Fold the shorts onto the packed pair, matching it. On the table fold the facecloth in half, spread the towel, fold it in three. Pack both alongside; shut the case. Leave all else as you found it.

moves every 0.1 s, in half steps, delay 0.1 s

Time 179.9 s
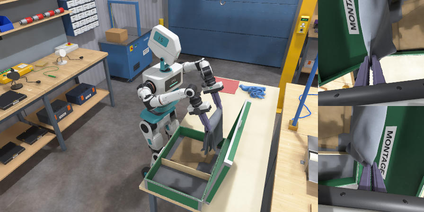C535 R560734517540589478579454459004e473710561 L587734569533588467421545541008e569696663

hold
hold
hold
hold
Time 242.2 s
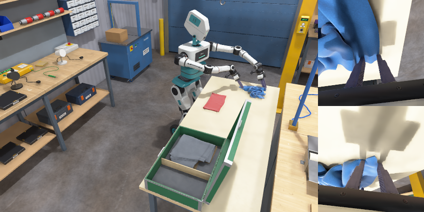C535 R708830798556582495508501600036e606760767 L765830783539590479548500588033e702753861

R503514501
R501512502
hold
R501514502503500501494 L501512502502500499494
hold
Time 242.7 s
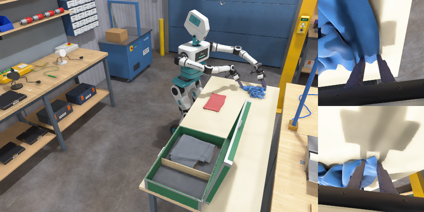C535 R709830798556582495508501600033e605760767 L765830783539590479548500588033e702753861

hold
L501512502501500502500
hold
hold
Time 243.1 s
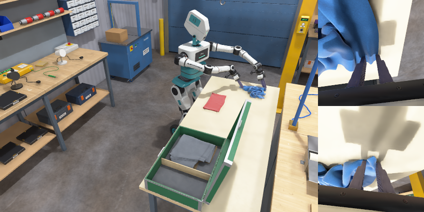C535 R709830798557582495508501600028e605760767 L765830783539589478548500588027e702753861

R501514502503500503495 L502512504503500501495
hold
L501514502
hold
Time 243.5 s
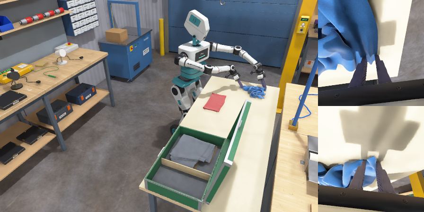C535 R709830798556582495508501600028e605760767 L765830783539589479548500588023e702753861

hold
hold
R500514504503500501494 L501514502501500502495
hold
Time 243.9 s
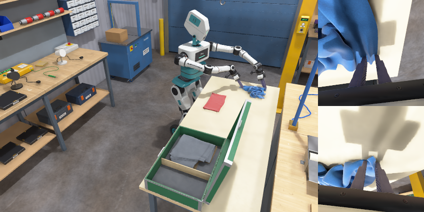C535 R709830797557582495508501600018e605760767 L765830783539589479548500588023e702753861

hold
L501512502
hold
hold
R500514504502498504496 L502514504503500501495
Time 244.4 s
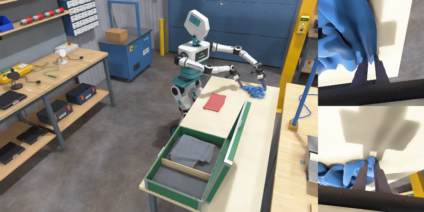C535 R709830797557582495508501600018e605760767 L765830783539589478548500588018e702753861

hold
R502514504503500503496
hold
R500514504503500501495 L501512502500500500496
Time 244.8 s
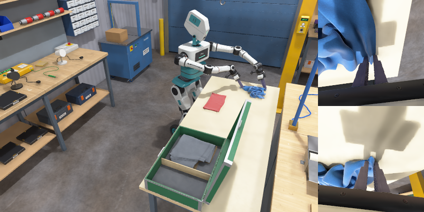C535 R709830797556583495508501600014e606760767 L765830783539590479548500588013e702753861

hold
R500514504501500502495 L502514504503500501495
R500514504502500504495 L501514502503500501495
hold
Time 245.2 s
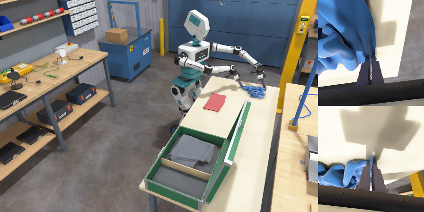C535 R709830798557582494508502600005e606760767 L765830783539589479548500588004e702753861

R499516503
hold
R499516503503500501490 L500512504501500502490
L502514504
hold
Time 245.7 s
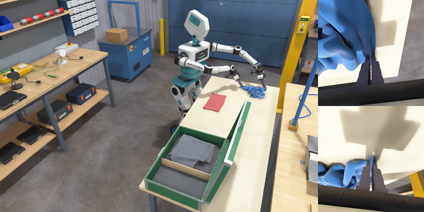C535 R709830797557582495508501600005e606760767 L765830783539589478548500588004e702753861

hold
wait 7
R494494500503498507500 L497490508503496501500
R490470496504498509500 L494466511503494503500
R489452489502500510500 L491448510502494504500
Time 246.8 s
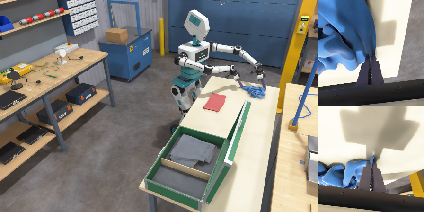C535 R708829798556583496507500600004e605759767 L764829784539590479547500588004e702752862

R487444490501500508500 L489442509502494504500
R489446489501500508500 L490446508
R489448489501498508500 L490450508501494502500
R486454486499500507500 L484454513499490503500
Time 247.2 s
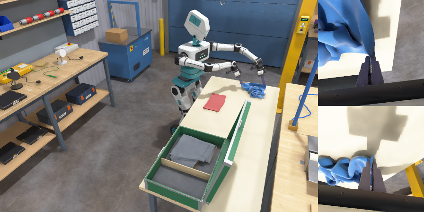C535 R706818795550586497507500600004e605752765 L763817786538591482544500590004e704746865

R482458482496500506500 L476458516498488505500
R481462480494500507500 L475462519496486506500
R478462479495500509500 L475462517496486506500
R479462481495502509500 L475460517495486504500
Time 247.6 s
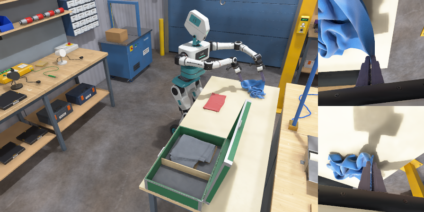C535 R702808792546589495507502600004e604746762 L758808789537591483536503593004e705741870

R478462479494502507500 L475462517495486504500
R479462481494500507500 L475462517496486506500
R480462478494500507500 L475462517496486506500
R481462480494500507500 L475462517495488504500
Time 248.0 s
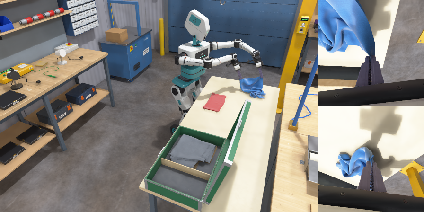C535 R698800787541591491508506600004e602740760 L753799793536592483526507596004e705737876

R479462481494502507500 L475462519493488505500
R478460479493502509500 L475462517494486507500
R478462479493500509500 L475462517496486506500
R479462481494500507500 L475462517496486506500
